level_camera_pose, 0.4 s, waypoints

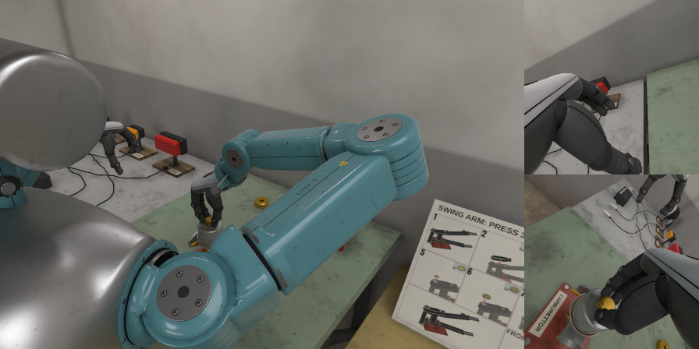R -115 484 693, 0 100 0, -74 0 67, 16, tips 15 32 124, 22 62 125, 4 63 125. L -347 421 873, 29 95 13, -17 18 -97, 76, tips 15 -1 125, 21 -92 125, 4 -92 125. Base. Camera 1460, 0 47 88, 100 -1 0
R471621423500600500426500567016t500500500i500500500m500500500 L413605468529595513483518403076t500500500i500500500m500500500 B500500500

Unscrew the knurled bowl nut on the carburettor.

R472621424500600500400500507001t501515495i499491497m500494498
